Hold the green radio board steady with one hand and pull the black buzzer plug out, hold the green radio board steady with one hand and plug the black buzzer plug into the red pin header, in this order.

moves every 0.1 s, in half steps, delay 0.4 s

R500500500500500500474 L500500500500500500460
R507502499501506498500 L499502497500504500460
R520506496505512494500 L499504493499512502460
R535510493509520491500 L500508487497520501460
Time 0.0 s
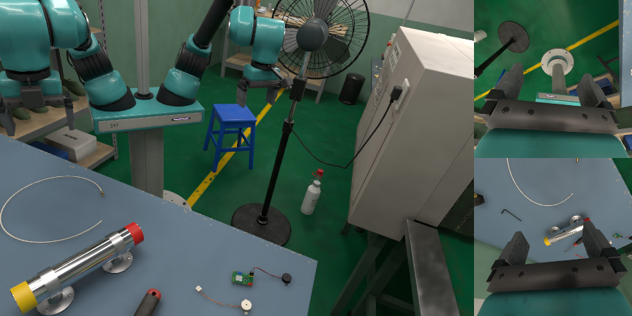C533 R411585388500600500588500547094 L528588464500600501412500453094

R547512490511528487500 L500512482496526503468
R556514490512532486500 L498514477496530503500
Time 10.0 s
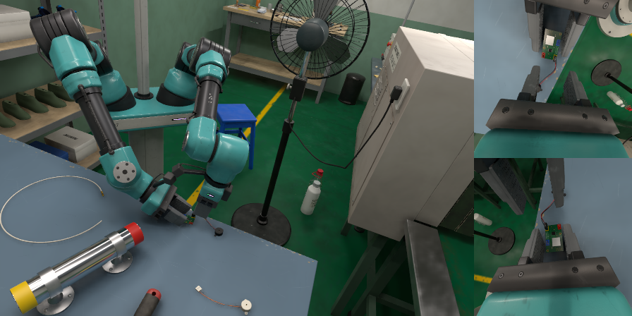C533 R487651401586550487485500401036 L498643402475597504515500599044

hold
hold
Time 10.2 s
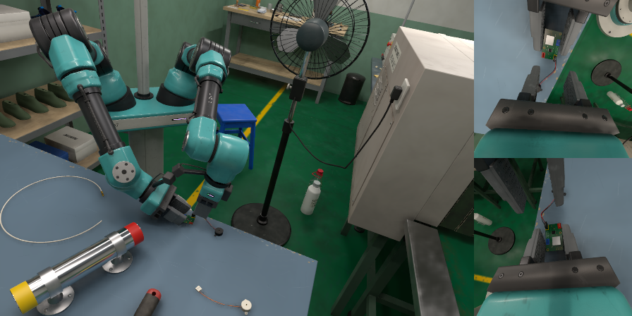C533 R486651401586550487485500401030 L498643402475597504514500599044

L492520503500502500486
L485538504500504500470
L483536503500504500500
L487526503
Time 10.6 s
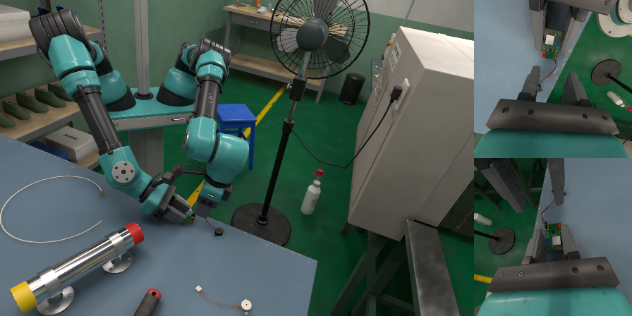C533 R486651401586550487485500401029 L498643402475597504515500599044

L495520502
L497516501
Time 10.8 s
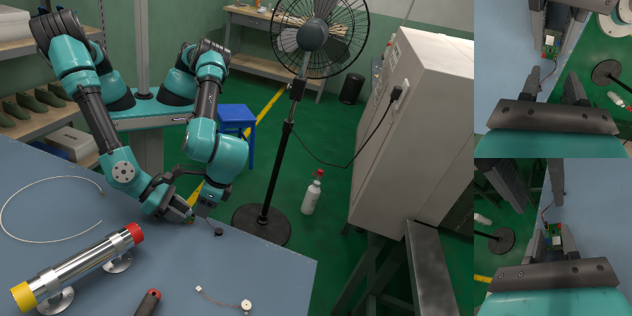C533 R486651401586550487485500401029 L497644402475597504515500599038

L500512500
L500508500
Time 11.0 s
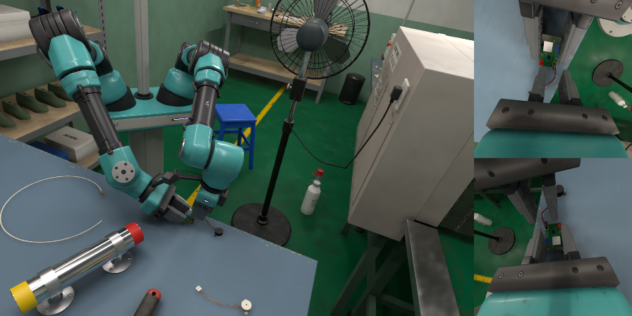C533 R486651401586550487485500401029 L495649403475597504517500599020

hold
hold
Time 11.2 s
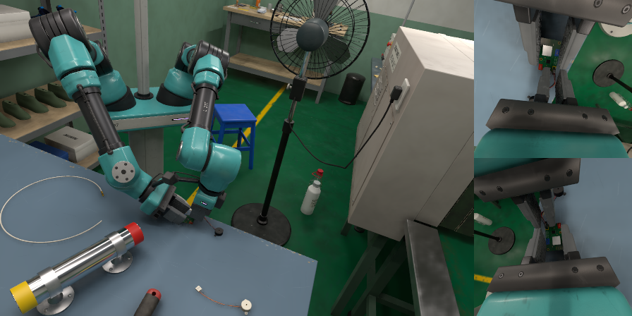C533 R486651401586550487485500401029 L494651403475597504517500599014

L500500500500500500486
hold
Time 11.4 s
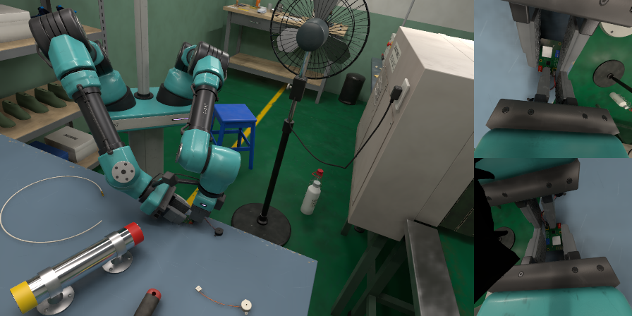C533 R486651401586550487485500401029 L494652403475597504517500599014

hold
hold
hold
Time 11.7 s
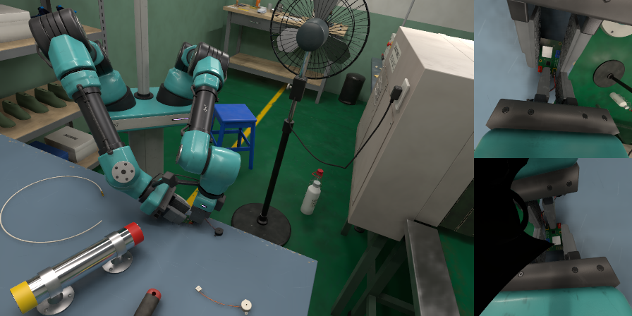C533 R486651401586550487485500401029 L494653403475597504517500599014

hold
L500498500
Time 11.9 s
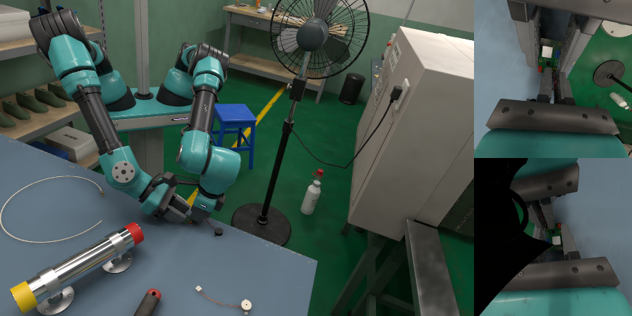C533 R486651401586550487485500401029 L494653403475597504517500599004

L500494500
L500492500
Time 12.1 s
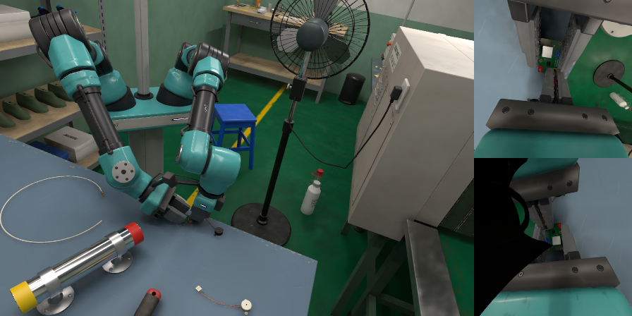C533 R486651401586550487486500401029 L494653403475597504517500599004

L500490500
L500488500
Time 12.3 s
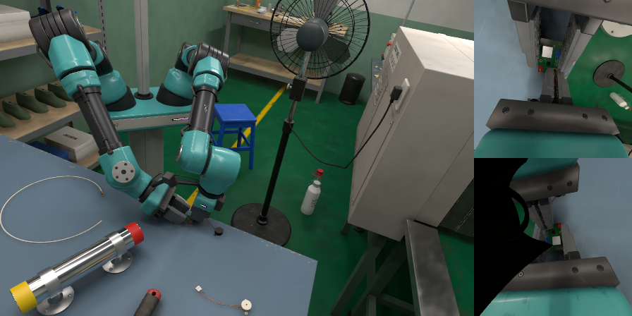C533 R486651401586550487486500401029 L494653403475597504517500599003

L500486500
L499492493
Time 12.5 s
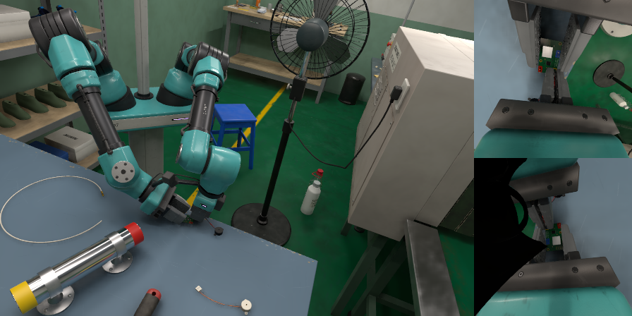C533 R486650401586549487486500401029 L494652403475597504517500599003

L496496485
L496500478
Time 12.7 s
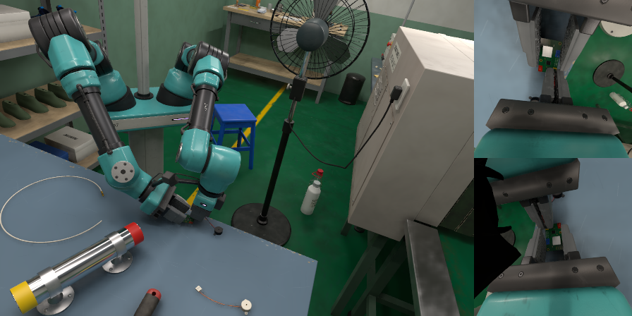C533 R486650401586550487486500401029 L494651403475597504517500599003

L496502476
L497504483
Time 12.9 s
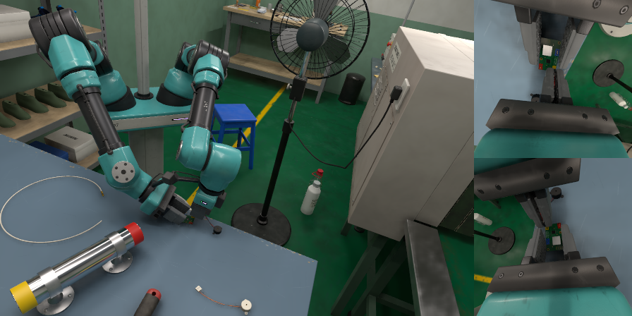C533 R486651401586550487485500401029 L494650403475597504517500599003

L498504490
L500504496
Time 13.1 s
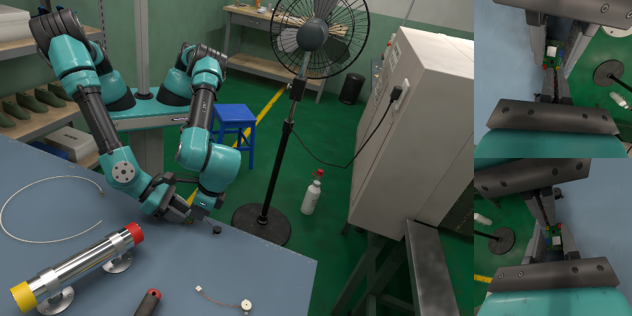C533 R486651401586550487485500401029 L494649401475597504517500599003

hold
L500502500
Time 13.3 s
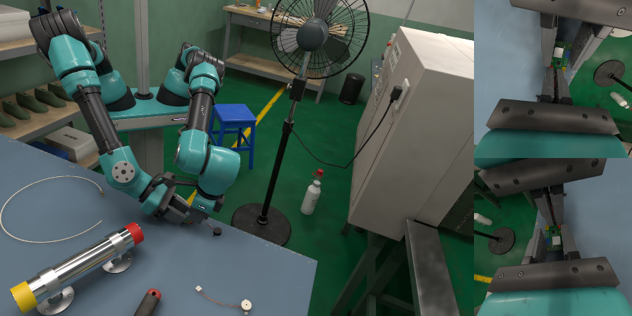C533 R486651401586550487485500401029 L493650398475597504517500599003

hold
hold
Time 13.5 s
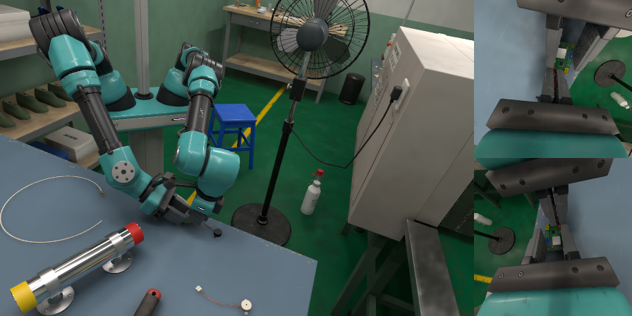C533 R486651401586550487485500401029 L493650397475597504517500599003

hold
L501504498
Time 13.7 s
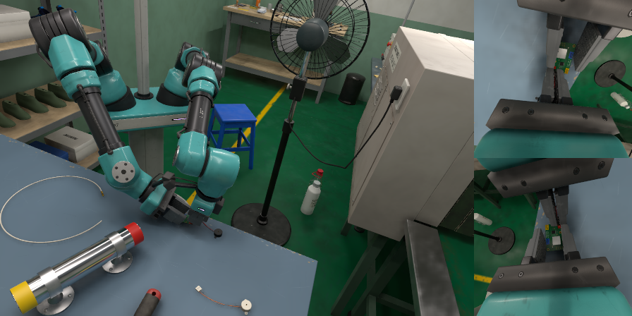C533 R486651401586550487485500401029 L493650397475597504517500599003

L501506498
L500508500
L500512500
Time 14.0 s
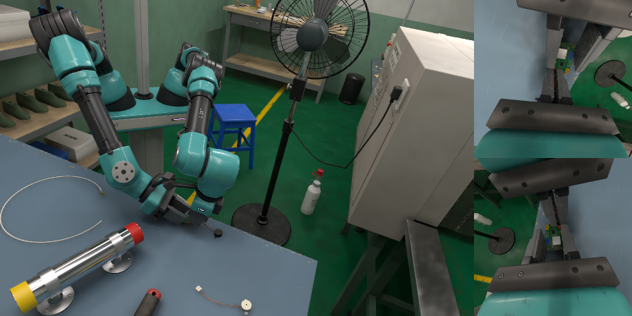C533 R486651401586550487485500401029 L493651397475597504517500599003

L500514500
L500516500
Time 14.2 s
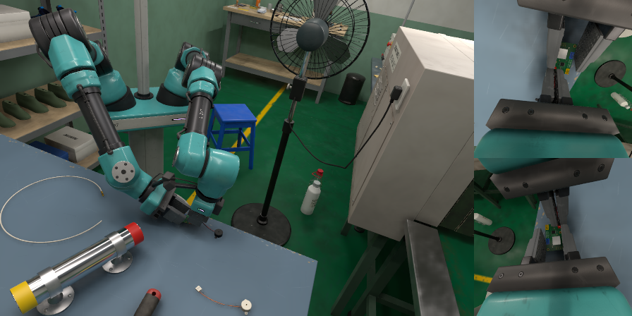C533 R486651401586550487485500401029 L493651397475597504517500599003

L500516500
L500514500
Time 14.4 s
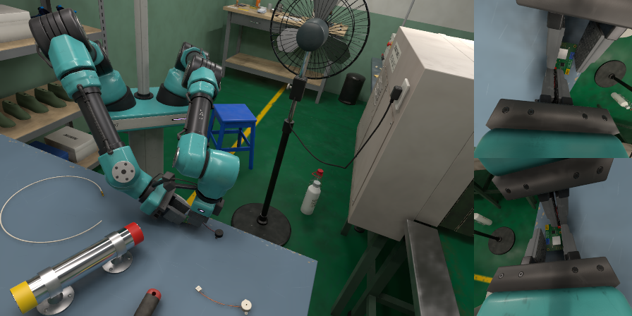C533 R486651401586550487485500401029 L493651397475597504517500599003

hold
hold
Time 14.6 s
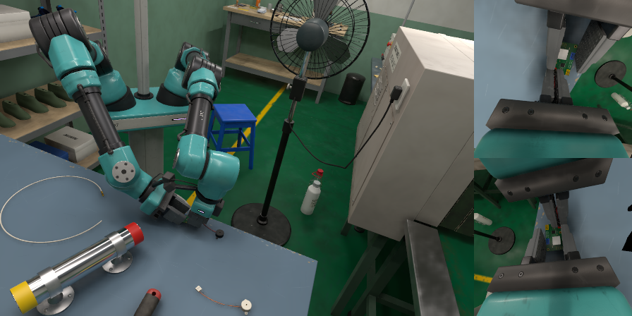C533 R486651401586550487485500401029 L493652397475597504517500599003

L500504500
L500500500
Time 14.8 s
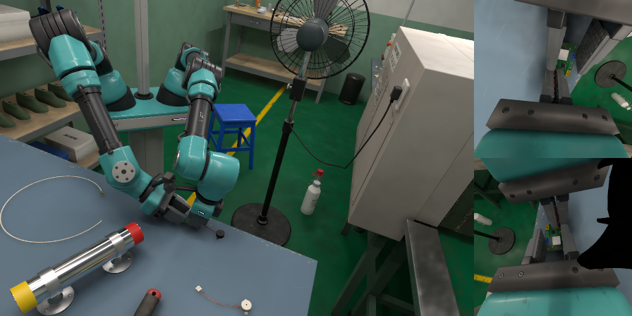C533 R486651401586550487485500401029 L493653397474597504517500599003

L500498500
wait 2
L500500500
hold
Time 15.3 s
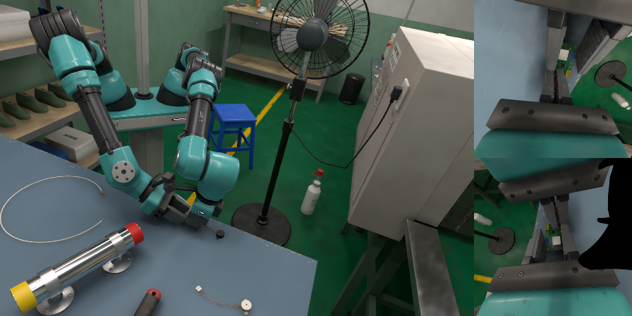C533 R486651401586550487485500401029 L493653397475597504517500599003

L500502500
R501500498502500501513 L500504500500500500512
hold
L500504500
hold
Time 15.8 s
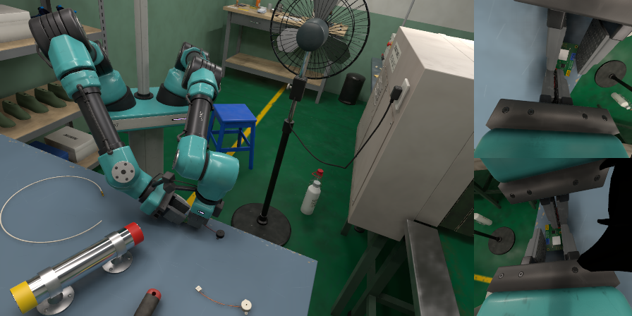C533 R486651401586550487485500401029 L493653397475597504517500599003

R500498500 L500498500
R499486502 L500482500
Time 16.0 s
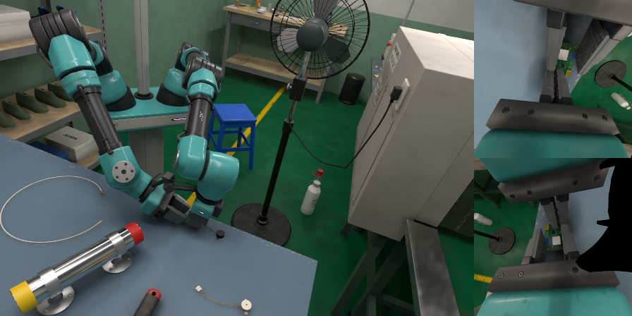C533 R486651401586550488486500401033 L493653397475597504517500599006

R497472501500500500514 L500466500
R493456501 L501450503
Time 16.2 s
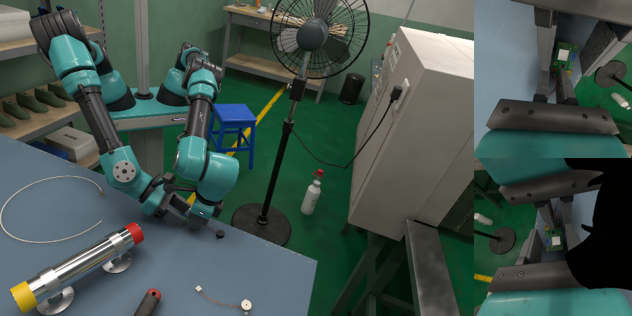C533 R486651401586550488485500401042 L493653397475597504517500599015

R490450502 L501440507
R481446502 L503434513
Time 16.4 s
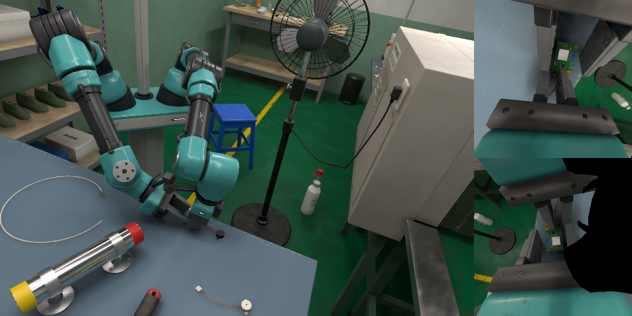C533 R486650401586550488485500401042 L493653397475597504517500599015

R473450504 L504438515
R473462504 L503452517
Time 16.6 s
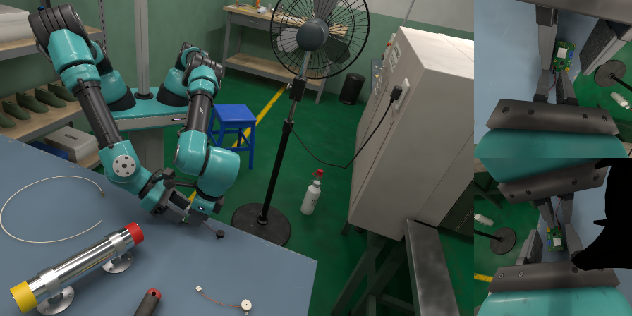C533 R486646401586550488485500401042 L493648397475597504517500599015

R478476504 L502466519
R486488502 L503484513
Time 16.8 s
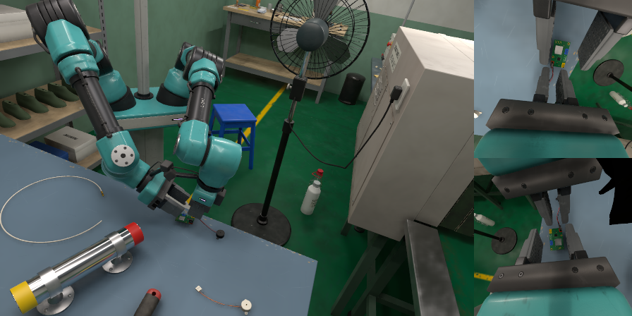C533 R484641401586550488485500401042 L493641398475597504517500599015

L501494503
hold
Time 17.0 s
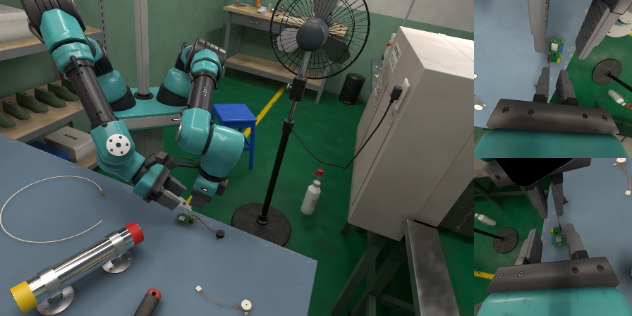C533 R481635402586550487485500401048 L494635400475597504517500599015

hold
hold
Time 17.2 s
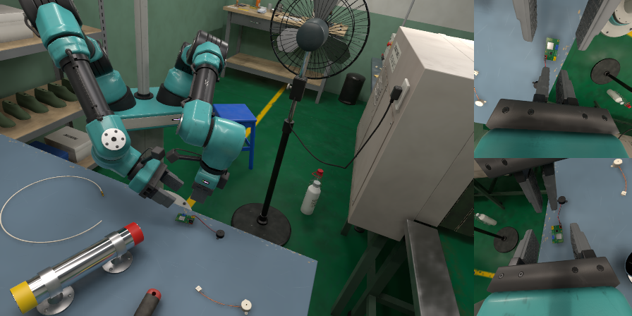C533 R479633402586550488485500401056 L494632402475597504517500599015

hold
hold
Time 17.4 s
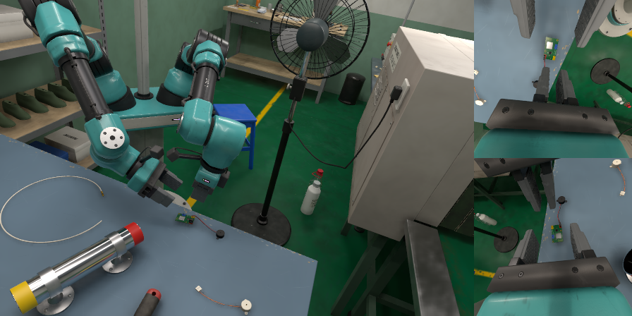C533 R478633402586550488485500401056 L494632402475597504517500599015

hold
hold
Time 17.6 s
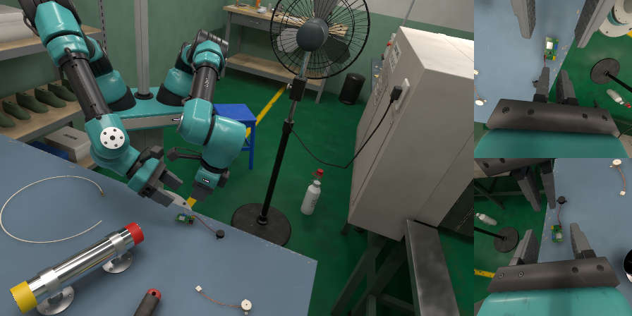C533 R479633402586550488485500401056 L494632402475597504517500599015

hold
hold
